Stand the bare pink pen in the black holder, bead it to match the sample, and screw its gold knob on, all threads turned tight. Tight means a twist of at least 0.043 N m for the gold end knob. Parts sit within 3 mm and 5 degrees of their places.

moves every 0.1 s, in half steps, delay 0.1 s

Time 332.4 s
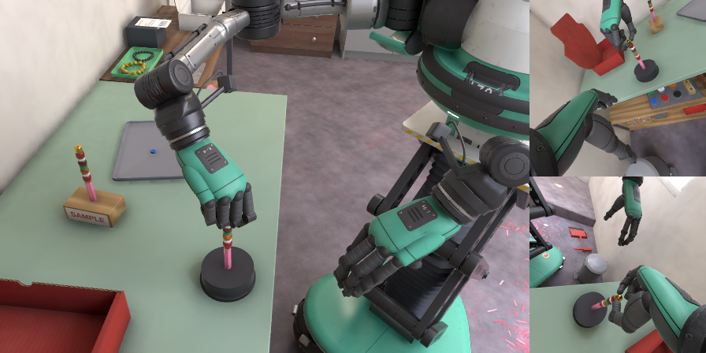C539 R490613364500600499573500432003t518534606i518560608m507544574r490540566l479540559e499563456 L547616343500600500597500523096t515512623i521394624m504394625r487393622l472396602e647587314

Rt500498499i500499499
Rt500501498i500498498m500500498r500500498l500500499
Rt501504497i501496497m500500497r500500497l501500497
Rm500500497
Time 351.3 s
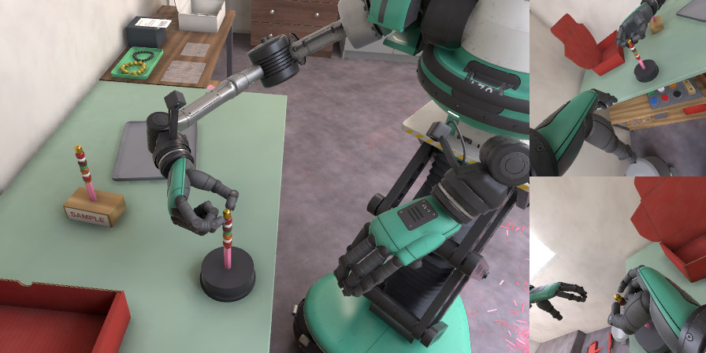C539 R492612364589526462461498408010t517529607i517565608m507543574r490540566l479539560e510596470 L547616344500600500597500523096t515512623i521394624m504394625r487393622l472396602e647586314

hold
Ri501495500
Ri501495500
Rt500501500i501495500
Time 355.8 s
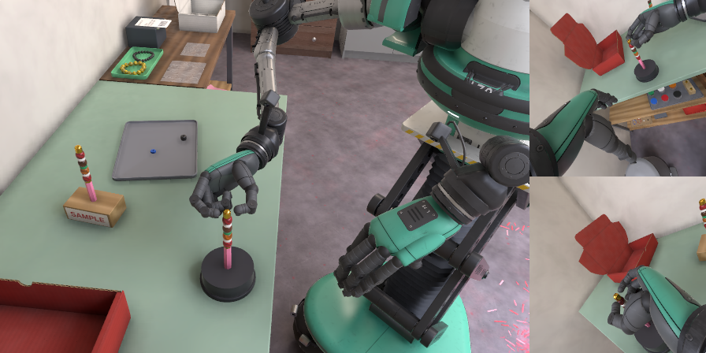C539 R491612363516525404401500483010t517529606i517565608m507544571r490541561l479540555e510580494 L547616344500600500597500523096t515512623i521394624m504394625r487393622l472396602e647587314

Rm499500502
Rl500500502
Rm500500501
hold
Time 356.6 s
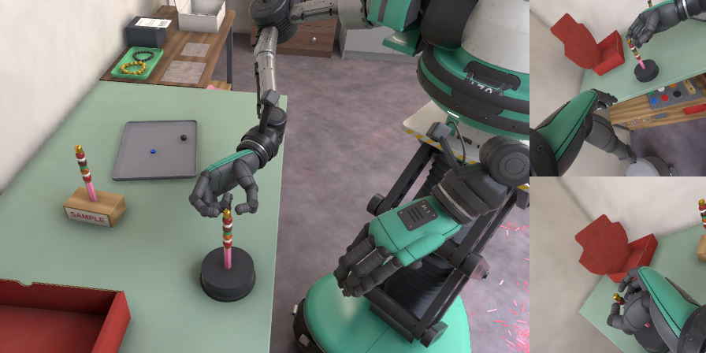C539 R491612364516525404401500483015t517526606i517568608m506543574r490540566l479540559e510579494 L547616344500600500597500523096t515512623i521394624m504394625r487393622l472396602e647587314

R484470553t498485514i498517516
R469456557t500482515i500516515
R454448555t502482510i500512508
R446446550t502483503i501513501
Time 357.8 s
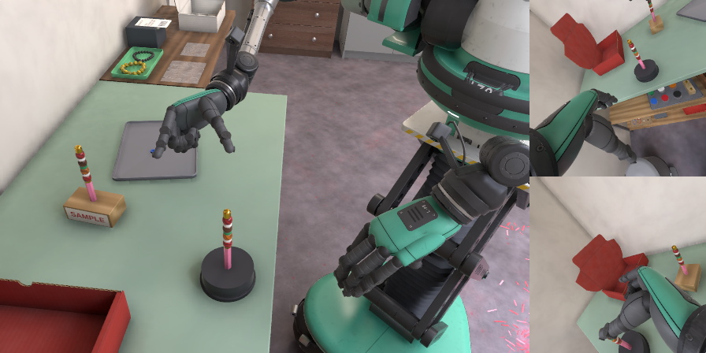C539 R476595384516525404401500483069t516488623i515601625m506543574r490540566l479539560e517560510 L547616344500600500597500523096t515512623i521394624m504394625r487393622l472396602e647587314

hold
hold
hold
hold
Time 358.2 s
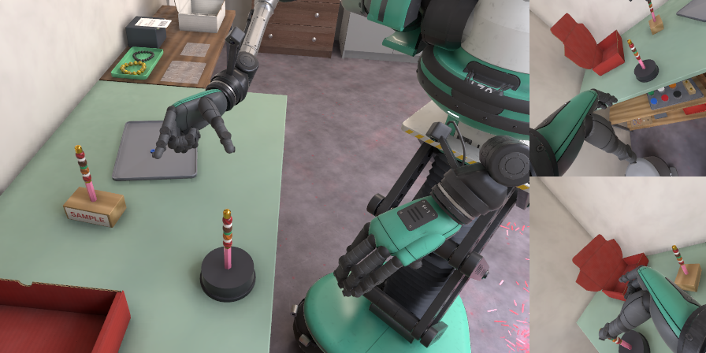C539 R476595384516525404401500483069t516488623i515601625m506543574r490540566l479539560e517560510 L547616344500600500597500523096t515512623i521394624m504394625r487393622l472396602e647587314

hold
hold
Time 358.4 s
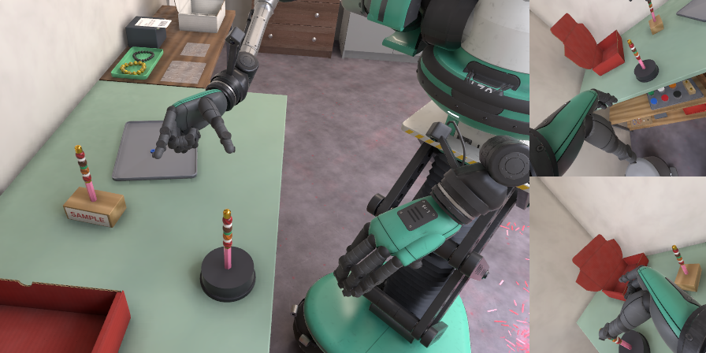C539 R476595384516525404401500483069t516488623i515601625m506543574r490540566l479539560e517560510 L547616344500600500597500523096t515512623i521394624m504394625r487393622l472396602e647587314

hold
hold
hold
hold
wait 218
done
